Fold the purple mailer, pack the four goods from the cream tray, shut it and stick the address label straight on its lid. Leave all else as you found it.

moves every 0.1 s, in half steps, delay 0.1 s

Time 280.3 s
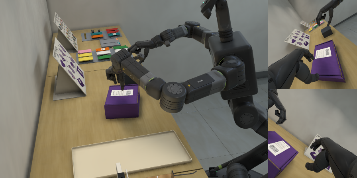C523 R487661740444582487420443482052t515513625i524580625m507580626r490540566l479539559e576645817 L468667668499598518538517409052t515487624i524420625m506420625r490460566l479461560e525652584

hold
hold
hold
hold
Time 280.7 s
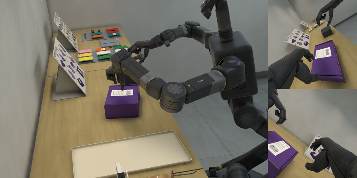C523 R487661740444582487420443482052t515513625i524580625m507580626r490540566l479539559e576645817 L468667668499598518538517409052t515487624i524420625m506420625r490460566l479461560e525652584

hold
hold
hold
hold
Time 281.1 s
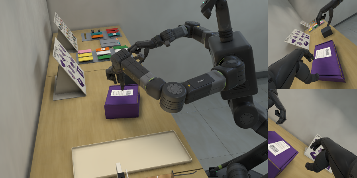C523 R487661740444582487420443482052t515513625i524580625m507580626r490540566l479539559e576645817 L468667668499598518538517409052t515487624i524420625m506420625r490460566l479461560e525652584

done
